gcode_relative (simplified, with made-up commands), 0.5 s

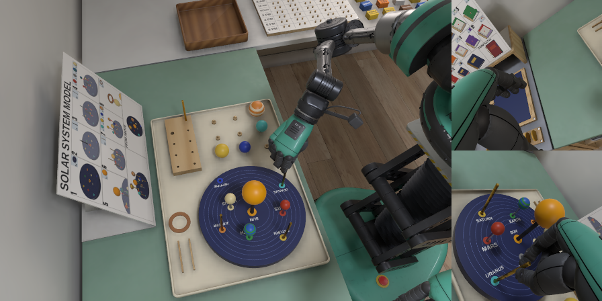R 431 -131 121, 8 5 -100, 88 47 10, 0, tips 15 40 124, 16 57 126, 7 44 69, -10 41 61, -22 39 56. L 404 252 320, 0 -1 -100, -100 -1 0, 96, tips 15 12 123, 21 -106 124, 4 -106 125, -12 -107 122, -28 -104 102. Base. Camera 717 257 911, -17 -52 -84, -94 34 -2

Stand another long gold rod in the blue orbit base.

T1 G91 G1 X-0.1 Y0.1 Z-5.5 A0.1 B0.7 C0.0 S0.2
